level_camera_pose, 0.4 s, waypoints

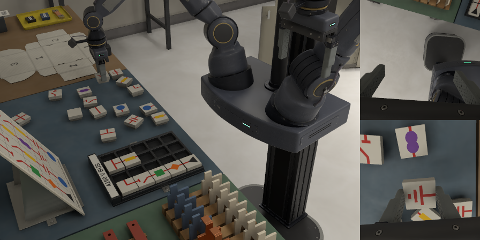R -323 780 1427, 0 100 -1, -38 1 93, 47. L 260 455 862, 0 100 0, -60 0 80, 110. Base. Camera 850, -2 57 82, 100 4 0
R419695607500600499462501593047 L565614466500600500440500580110 B500500500

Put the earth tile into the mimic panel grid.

R436693578500600500424500565037 L565614465500600500440500580110
